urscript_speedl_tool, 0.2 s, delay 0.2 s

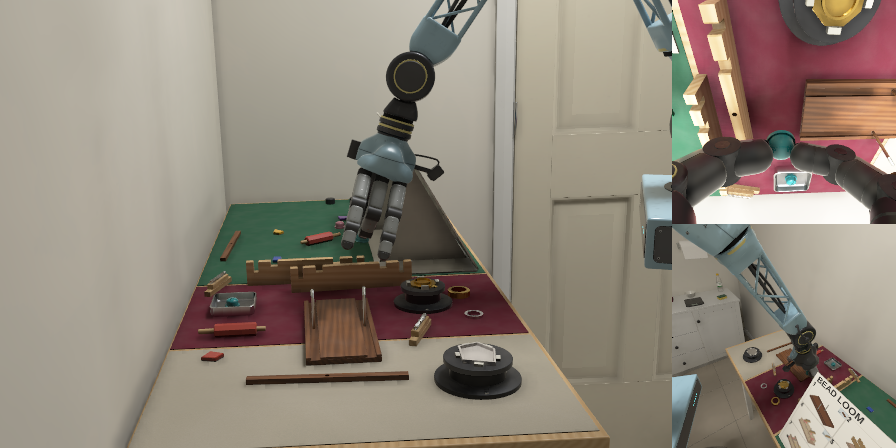R 33 353 1307, -32 94 -8, 3 -7 -100, 13, tips 0 -21 159, 30 106 171, 0 15 160, -30 106 170. Base. Camera 468, -1 25 97, 100 4 0

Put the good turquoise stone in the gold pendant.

speedl(in_tool([0.181, 0.064, -0.008, -0.06, 0.19, 0.15]), a=5)
rq_move(255)
set_thumb([0.000, 0.000, 0.000])
set_index([0.000, 0.000, 0.000])
set_middle([0.000, 0.000, 0.000])
set_ring([0.000, 0.000, 0.000])
set_base([0.000, 0.000, 0.00])
